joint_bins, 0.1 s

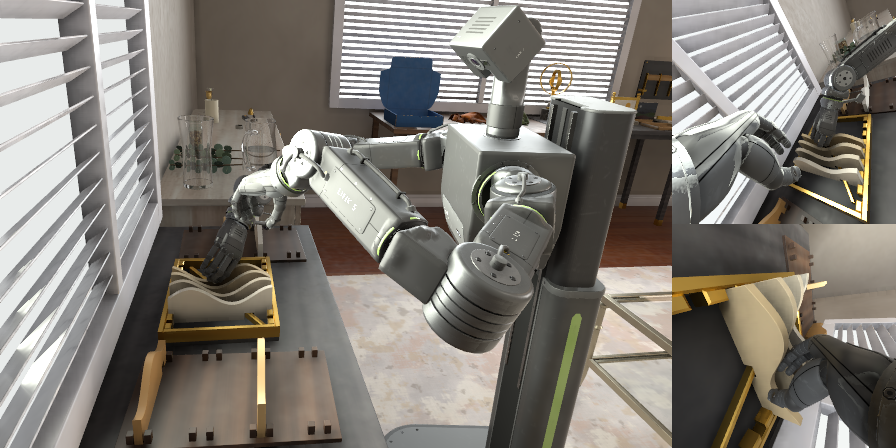R joints 79 28 -89 81 92 -39 -73, 643 -2 825, 59 9 -80, -27 96 -9, 27, tips 13 22 105, 18 59 104, 3 64 105, -11 57 102, -23 58 92. L joints 82 67 -61 122 85 -56 26, 519 170 1024, 13 -29 -95, -81 51 -27, 26, tips 12 -20 104, 18 -59 105, 3 -58 105, -11 -59 102, -23 -60 92. Torso joints 616. Base. Camera 414 987 1331, -2 -93 -36, -100 0 6

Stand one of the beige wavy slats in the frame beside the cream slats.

136 131 129 133 131 125 146 92 128 128 128 128 126 129 127 124 128 128 128 128 128 128 128 123 129 128 115 135 134 125 81 128 128 128 128 128 128 128 128 128 128 128 128 128 128 128 128 128 128 128
